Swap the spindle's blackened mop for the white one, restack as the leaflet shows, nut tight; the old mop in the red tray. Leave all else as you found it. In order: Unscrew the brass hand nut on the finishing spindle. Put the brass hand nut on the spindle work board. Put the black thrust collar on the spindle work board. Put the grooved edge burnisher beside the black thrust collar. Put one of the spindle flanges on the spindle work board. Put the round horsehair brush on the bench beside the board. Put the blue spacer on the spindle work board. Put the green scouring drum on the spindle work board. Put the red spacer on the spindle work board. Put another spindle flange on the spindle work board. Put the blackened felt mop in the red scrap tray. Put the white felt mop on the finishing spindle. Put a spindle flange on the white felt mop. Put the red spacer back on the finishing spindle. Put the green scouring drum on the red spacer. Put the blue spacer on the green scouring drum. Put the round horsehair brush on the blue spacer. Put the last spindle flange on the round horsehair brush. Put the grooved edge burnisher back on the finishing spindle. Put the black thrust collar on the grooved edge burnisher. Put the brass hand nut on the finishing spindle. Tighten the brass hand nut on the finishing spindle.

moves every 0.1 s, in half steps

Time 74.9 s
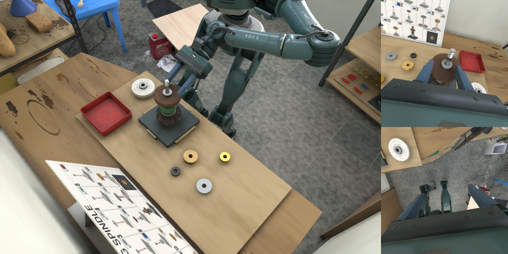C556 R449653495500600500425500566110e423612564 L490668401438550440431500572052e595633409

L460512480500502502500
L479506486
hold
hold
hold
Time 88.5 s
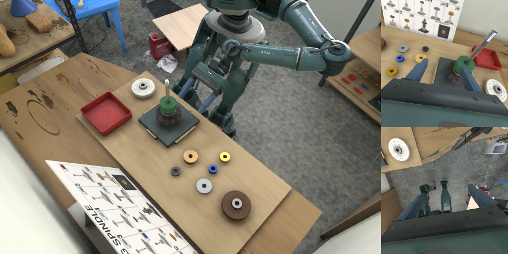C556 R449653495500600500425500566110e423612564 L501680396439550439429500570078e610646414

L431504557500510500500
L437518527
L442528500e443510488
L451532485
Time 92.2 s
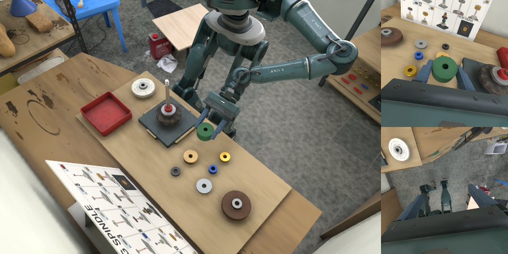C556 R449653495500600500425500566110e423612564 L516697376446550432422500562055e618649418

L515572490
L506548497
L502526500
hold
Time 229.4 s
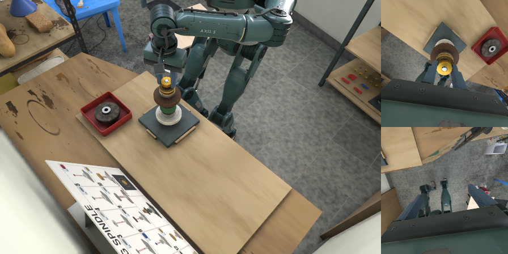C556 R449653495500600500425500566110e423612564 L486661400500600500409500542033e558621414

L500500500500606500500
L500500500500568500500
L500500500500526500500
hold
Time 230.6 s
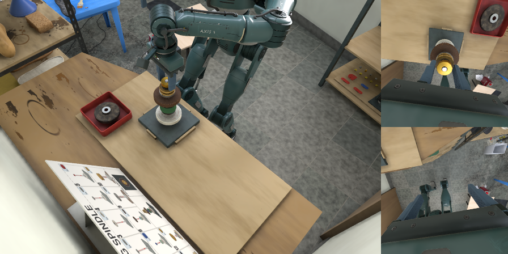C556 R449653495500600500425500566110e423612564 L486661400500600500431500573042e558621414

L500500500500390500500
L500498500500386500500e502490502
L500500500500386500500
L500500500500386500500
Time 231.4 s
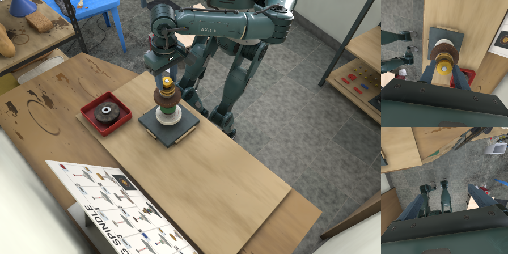C556 R449653495500600500425500566110e423612564 L486661400500600500434500425042e559619415

L500500500500386500500
L500500500500386500500
L500500500500386500500e500492502
L500500498500386500500
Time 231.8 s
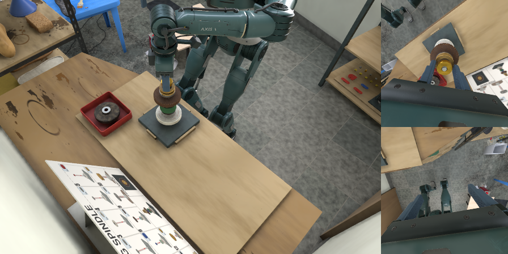C556 R449653495500600500425500566110e423612564 L486661400500600500511500401042e559617415

L500500500500386500500e500486504
L500502500500386500500
L500500500500386500500
L500500500500386500500e500490504
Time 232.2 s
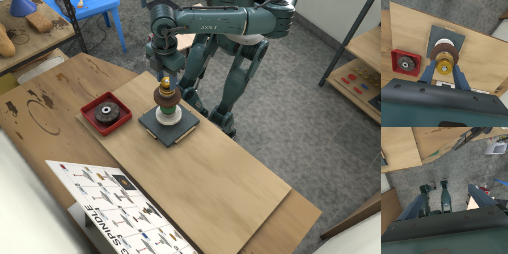C556 R449653495500600500425500566110e423612564 L485661400500600500575500434042e559615416

L500498500500386500500
L500498500500386500500
L500500500500386500500e502488504
L500500500500386500500
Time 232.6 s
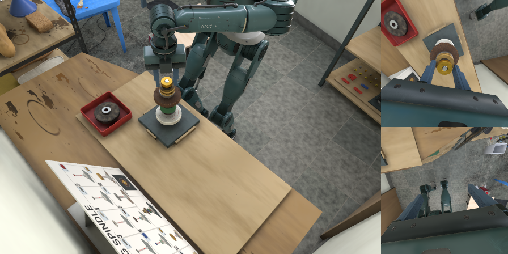C556 R449653495500600500425500566110e423612564 L486661400500600500599500511042e559613417

L500500500500386500500
L500500500500386500500e501486506
L500500500500386500500
L500500500498392500500
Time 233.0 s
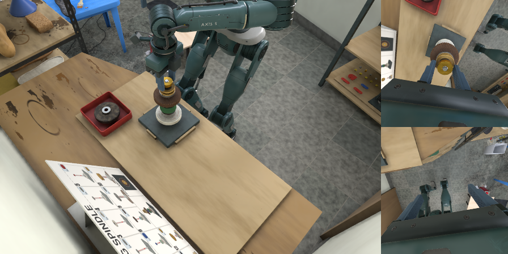C556 R449653495500600500425500566110e423612564 L485661400500600500549500587042e558610418

L500500500500432500500
L500500500500476502500
L500500500
L500500500500500500483
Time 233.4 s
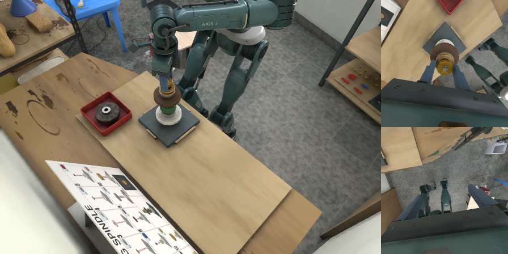C556 R449653495500600500425500566110e423612564 L486661400500600500521500598042e559610418

hold
hold
hold
hold
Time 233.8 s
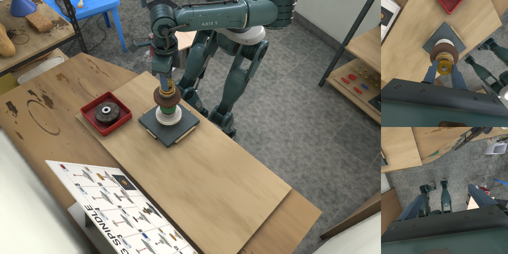C556 R449653495500600500425500566110e423612564 L486661400500600500521500598032e559610418

hold
L500500498500548500500e500500500
L500500498500594500500
L500500498500612500500
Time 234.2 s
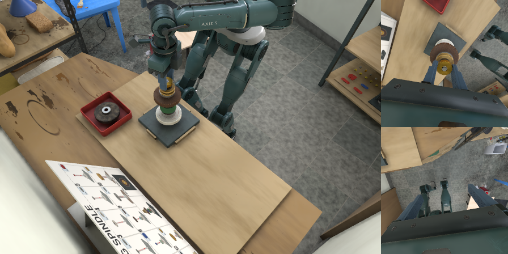C556 R449653495500600500425500566110e423612564 L486661400500600500552500586033e559610417

L500500498500614500500e500510496
L500500498500616500500
L500500498500614500500
L500500498500612500500e500510496
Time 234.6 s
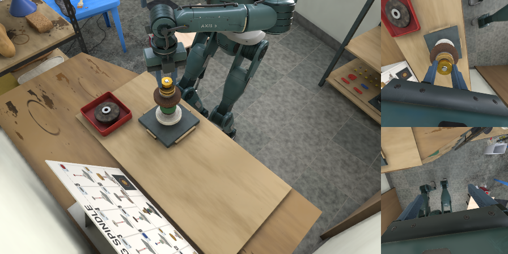C556 R449653495500600500425500566110e423612564 L486661400500600500596500529033e559613416

L500500500500614500500
L500500500500614500500
L500500498500614500500e500508498
L500500498500616500500
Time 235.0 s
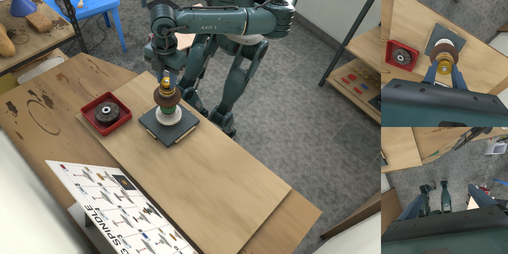C556 R449653495500600500425500566110e423612564 L486661400500600500580500440033e559615416

L500500498500614500500
L500500498500612500500e498506498
L500500500500614500500
L500500498500616500500
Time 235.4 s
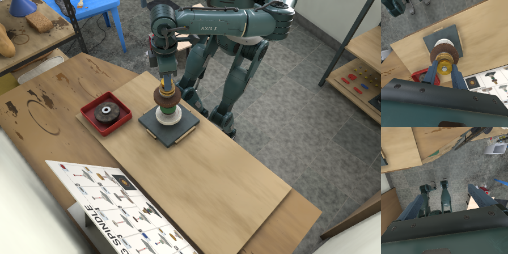C556 R449653495500600500425500566110e423612564 L486662400500600500509500400033e559617415

L500500498500614500500e498506498
L500500498500614500500
L500500498500610498500
L500500498500592498500
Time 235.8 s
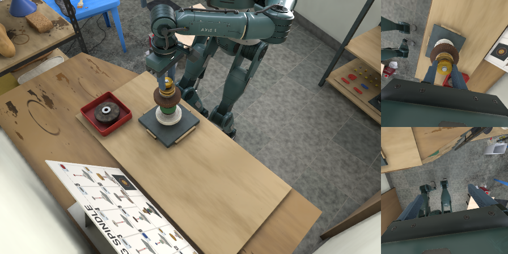C556 R449653495500600500425500566110e423612564 L486662400500600500433500426033e559619414

L500500498500572500500e498500500
L500500498500560500500
L500500498500556500500
L500500498500544500500
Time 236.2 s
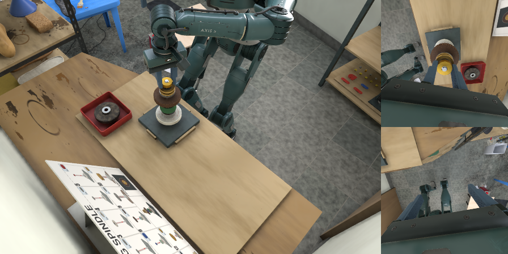C556 R449653495500600500425500566110e423612564 L486662400500600500407500464033e559620414

L500500498500530500500
L500500498500522500500
L500500498500522500500
L500500498500522500500
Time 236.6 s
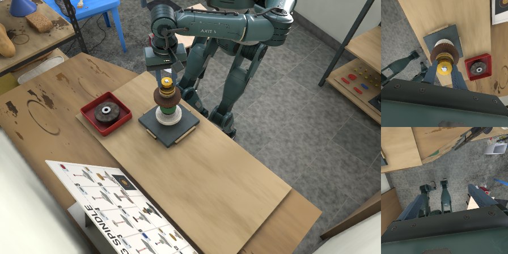C556 R449653495500600500425500566110e423612564 L486662400500600500402500481033e559620414

L500500498500520500500
L500500498500520500500
L500500498500522500500
L500500498500522500500e498492502
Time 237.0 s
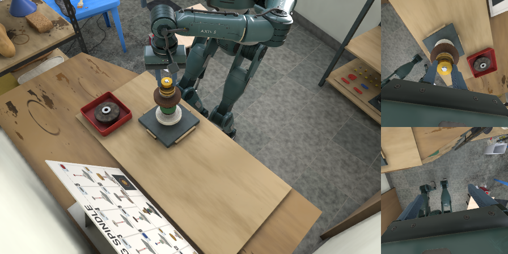C556 R449653495500600500425500566110e423612564 L486662400500600500400500494033e559621414

L500500498500522500500
L500500498500522500500
L500500498500522500500
L500500498500522500500
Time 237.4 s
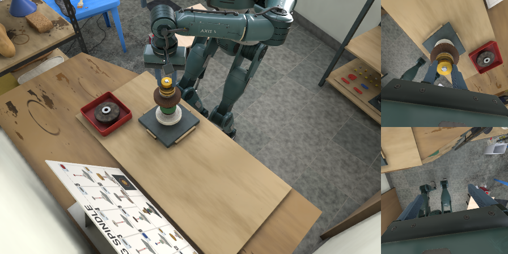C556 R449653495500600500425500566110e423612564 L486662400500600500400500508033e559620414

L500500498500522500500
L500500498500522500500
L500500498500522500500
L500500498500522500500
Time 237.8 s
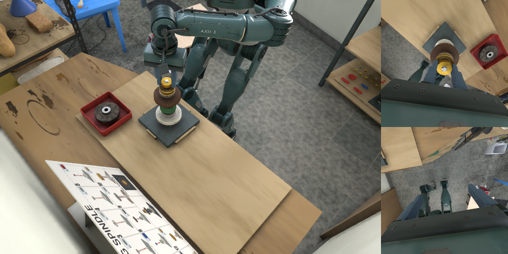C556 R449653495500600500425500566110e423612564 L486662400500600500402500522033e558621414

L500500500500522500500
L500500500500522500500
L500500500500522500500
L500500498500524500500
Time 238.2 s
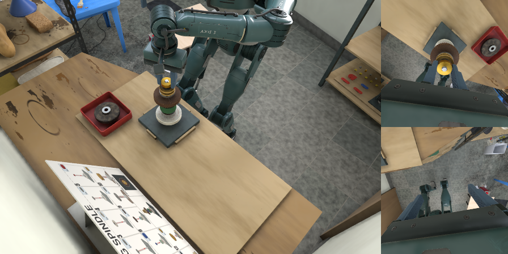C556 R449653495500600500425500566110e423612564 L486662400500600500406500533033e558621414

L500500500500494500500
hold
hold
hold
